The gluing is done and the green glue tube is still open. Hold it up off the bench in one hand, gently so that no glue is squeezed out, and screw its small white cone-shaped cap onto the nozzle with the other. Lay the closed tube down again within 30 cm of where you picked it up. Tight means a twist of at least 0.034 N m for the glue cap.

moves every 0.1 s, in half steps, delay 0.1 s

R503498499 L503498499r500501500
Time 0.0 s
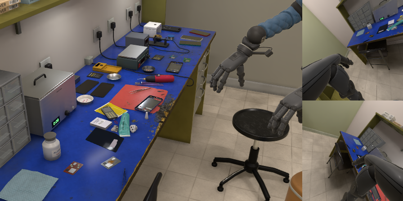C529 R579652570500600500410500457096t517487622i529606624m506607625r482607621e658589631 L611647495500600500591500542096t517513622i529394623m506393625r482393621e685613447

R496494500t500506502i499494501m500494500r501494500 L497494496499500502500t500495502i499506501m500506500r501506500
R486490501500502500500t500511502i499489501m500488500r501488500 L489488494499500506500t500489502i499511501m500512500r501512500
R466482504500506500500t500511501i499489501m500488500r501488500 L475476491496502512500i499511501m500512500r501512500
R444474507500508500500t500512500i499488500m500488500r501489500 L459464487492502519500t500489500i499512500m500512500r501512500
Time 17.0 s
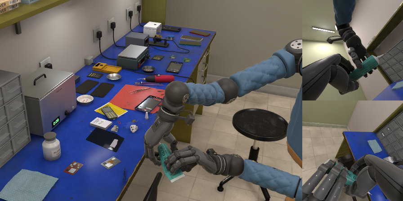C529 R513672479533594510410535473036t517517624i526571625m506568625r486566621e568641538 L518674469410535472529593521019t517471624i525437625m506434624r486435621e637674449

Lt500496500i500502499m500504500r500505500
Lt500495500m500504500r500505500
Lt500501500m500505500r500505500
Lt500501500i500501500m500505500r500505500
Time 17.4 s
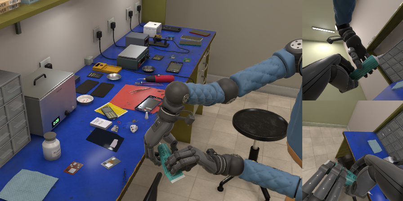C529 R513672479533594510410535473036t517517624i526571625m506568625r486566621e568641538 L518674469410535472529593521012t517467624i525438625m506439624r486441621e637674449

Li500501500m500505500r500506500
Lm500505500r500505500
Lm500505500
Lt501495498i500503499m500500499r500500499
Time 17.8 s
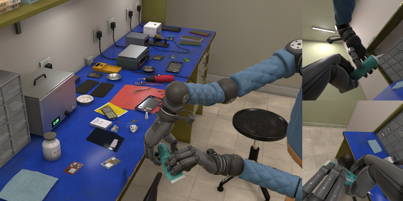C529 R513672479533594510410535473036t517517624i526571625m506568625r486566621e568641538 L518674469410535472529593521011t516469624i525439625m506443625r487447621e637674449

Lt501493498m500499499r500499500
Li500503499m500500499r500499500
Lr500501500
Lt500495499r500501500
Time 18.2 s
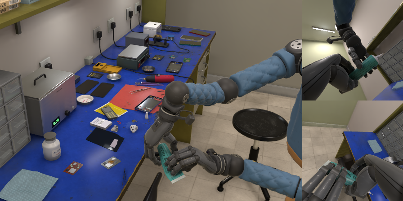C529 R513672479533594510410535473036t517517624i526571625m506568625r486566621e568641538 L518674469410535472529593521009t516467623i525439624m506443624r487447621e637674449

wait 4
L502496501
hold
hold
hold
Rt500503500i500499500m500499500r500499500 Lt501494499i500504499m500502499r500501499
Rt501500500i500500501m500499500r500499500
Rt500499500i500501500m500501500r500501500
Rt500498500i500502500m500502500r500502500 Lt501493498
Rt500498500i500503500m500503500r500503500
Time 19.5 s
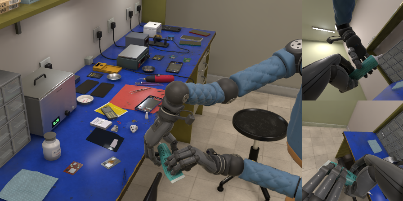C529 R513672479533594510410535473039t517515624i526573625m506569625r486567621e568641538 L518674469410535472530593521009t516467624i525440624m506443624r487447621e637674449

Rt500497500i500503500m500503500r500503500
Rt500496500i501506500m500509500r499510500
Rt500499499m500508499r499511500
Rt500501499i500503499
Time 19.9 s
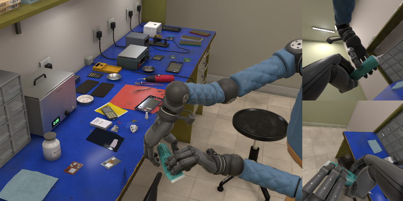C529 R513672479533594510410535473049t517512624i526578625m506577625r485575622e568640538 L518674469410535472530593521009t516467624i525440624m506443624r487447621e637674449

hold
R503492499t500502500
R498482499
R489464503
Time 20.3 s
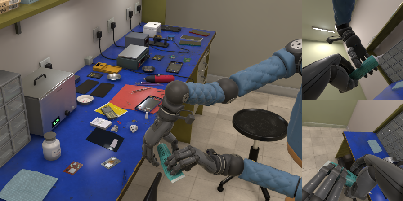C529 R513670478533594510410535473048t517514623i526579624m506579624r485579622e568639537 L518674469410535472530593521009t516467624i525440624m506443624r487447621e637674449

R480446512
R474446536499502502500
R469464572501508503500
R469482597502514505500e479504573
